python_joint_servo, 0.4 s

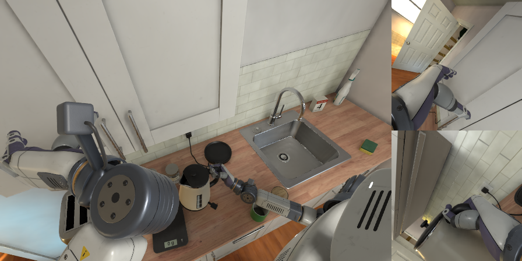R joints -7 14 -22 104 35 13 65, 531 -73 255, 53 82 20, 81 -56 14, 0, tips 53 58 102, 20 41 66, 6 40 63, -10 37 59, -21 36 55. L joints 137 54 -83 117 52 -100 150, 513 259 813, 95 -27 -16, -28 -96 -3, 96, tips 15 12 123, 21 -106 124, 4 -106 125, -13 -107 122, -28 -104 102. Torso joints 935. Base. Camera 186 207 1022, 55 -40 -73, -64 -76 -7
right.servo_j([-0.114, 0.250, -0.388, 1.814, 0.607, 0.232, 1.143])
right.gripper.move(0.000)
right.move_thumb(0.053, 0.058, 0.102)
right.move_index(0.020, 0.041, 0.066)
right.move_middle(0.006, 0.040, 0.063)
right.move_ring(-0.010, 0.037, 0.059)
right.move_little(-0.021, 0.036, 0.055)
left.servo_j([2.398, 0.943, -1.445, 2.050, 0.911, -1.739, 2.624])
left.gripper.move(0.096)
left.move_thumb(0.015, 0.012, 0.123)
left.move_index(0.021, -0.106, 0.124)
left.move_middle(0.004, -0.106, 0.125)
left.move_ring(-0.013, -0.107, 0.122)
left.move_little(-0.028, -0.104, 0.102)
torso.move(0.935)
base.move(0.000, 0.000, 0.000)

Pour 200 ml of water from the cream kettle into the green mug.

right.servo_j([-0.088, 0.495, -0.432, 1.863, 0.641, 0.250, 1.252])
right.move_thumb(0.025, 0.079, 0.088)
right.move_index(0.022, 0.047, 0.059)
right.move_middle(0.005, 0.047, 0.061)
right.move_ring(-0.011, 0.045, 0.058)
right.move_little(-0.020, 0.042, 0.049)
left.servo_j([2.401, 0.940, -1.444, 2.055, 0.913, -1.745, 2.627])
